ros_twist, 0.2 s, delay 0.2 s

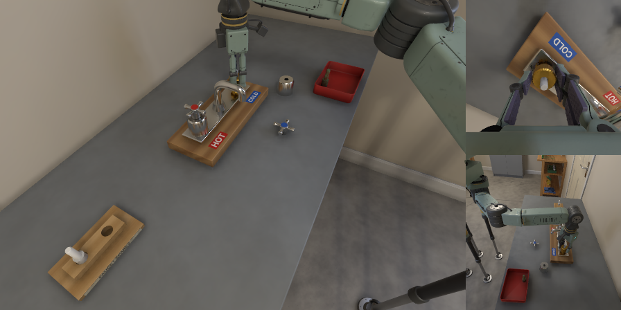R 826 -217 841, 0 0 -100, -75 67 0, 43. Base. Camera 445 286 1243, 40 -50 -77, -80 -60 -3

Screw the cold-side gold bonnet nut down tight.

twist: {linear: {x: 0.002, y: 0.000, z: 0.001}, angular: {x: 0.00, y: 0.00, z: 2.11}}
gripper: {position: 0.054}
cmd_vel: {linear: {x: 0.000, y: 0.000}, angular: {z: 0.00}}
